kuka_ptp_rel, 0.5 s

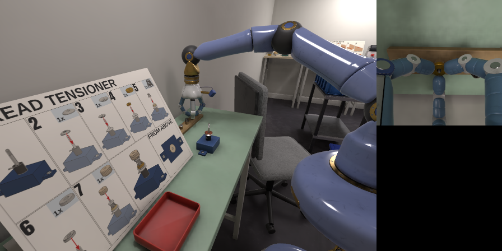R joints 63 65 62 69 -55 76 -48, 543 -324 26, -1 0 -100, 74 67 -1, 15, tips 0 -16 132, 14 8 132, -13 7 132. Torso joints 507. Base. Camera 438 436 357, 14 -89 -44, -99 -15 -1

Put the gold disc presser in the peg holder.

PTP_REL {A1 -0.01, A2 -0.12, A3 0.04, A4 -0.09, A5 0.11, A6 0.14, A7 -0.08}
GRIP(17.5)
SET_thumb({thumb_x 0.0, thumb_y -5.4, thumb_z 2.8})
SET_index({index_x 7.5, index_y 4.1, index_z 4.0})
SET_middle({middle_x -7.5, middle_y 3.5, middle_z 4.0})
